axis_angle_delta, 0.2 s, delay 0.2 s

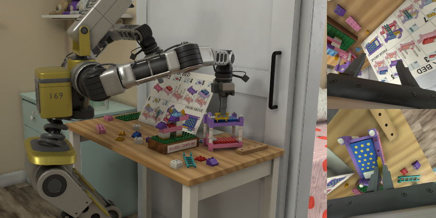R 546 -174 157, 0 0 -100, -16 -99 0, 7. L 417 119 264, 43 -1 -90, 58 77 27, 74. Base. Camera -250 -1478 498, 38 90 -21, 92 -39 1

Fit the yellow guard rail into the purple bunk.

right position: 0.1 0.0 -0.8; gripper: 0.0
base: 0.0 0.0 0.0
